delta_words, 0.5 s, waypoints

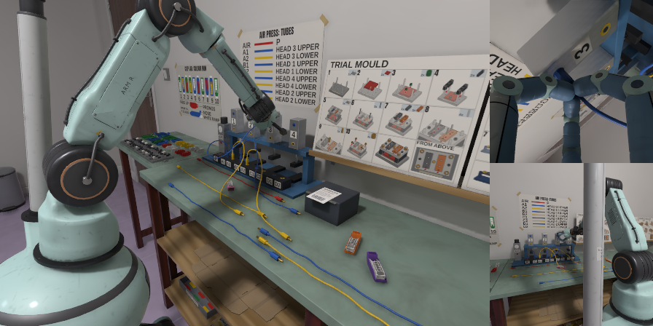R 78 205 1050, 16 36 92, -94 35 2, 1, tips 0 -5 129, 9 5 133, -9 5 133. Base. Camera 438, -1 34 94, 100 2 0

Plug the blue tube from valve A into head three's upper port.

R left 3 near 2 tipaway 0 open 18t500487504i507503500m493503500 B500500500
